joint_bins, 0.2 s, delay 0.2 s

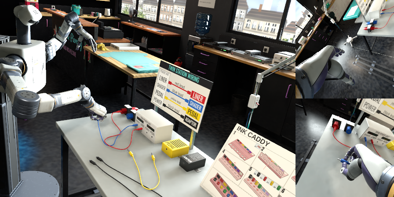R joints 76 52 -89 118 58 -51 57, 504 -104 26, -12 23 -97, 93 37 -2, 0, tips 17 35 105, 19 56 108, 7 44 63, -10 41 57, -22 41 51. L joints 96 98 -40 135 107 -101 41, 300 360 322, 0 0 -100, -100 0 0, 96, tips 15 12 123, 21 -106 124, 4 -106 125, -13 -107 122, -28 -104 102. Torso joints 682. Base. Camera 805 -1513 726, -2 94 -35, 99 6 11

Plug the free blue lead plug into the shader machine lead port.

128 117 132 126 117 106 160 1 128 128 128 128 128 128 128 128 128 128 128 128 128 128 128 128 128 128 128 128 128 128 255 128 128 128 128 128 128 128 128 128 128 128 128 128 128 128 128 128 128 128
